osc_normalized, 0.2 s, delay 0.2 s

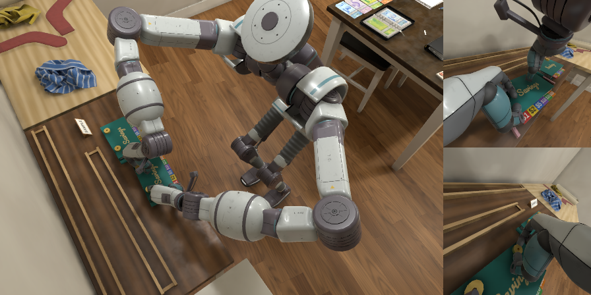R 708 -105 26, 2 3 -100, 32 -95 -2, 8, tips 24 37 132, 27 75 135, 9 56 78. L 666 30 23, -35 -53 -77, -83 55 0, 6, tips 26 -40 132, 26 -78 134, 9 -54 91. Camera 874 633 1218, -34 -43 -83, -80 60 1

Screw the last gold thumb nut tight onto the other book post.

[-0.006, 0.012, -0.005, -0.007, 0.005, -0.199, 1.00, 0.000, 0.000, 0.000, 0.000, 0.000, 0.000, 0.000, 0.000, 0.000, 0.000, 0.000, 0.000, 0.000, 0.000, 0.000, 0.87, 0.000, 0.000, 0.000, 0.000, 0.000, 0.000, 0.000, 0.000, 0.000]
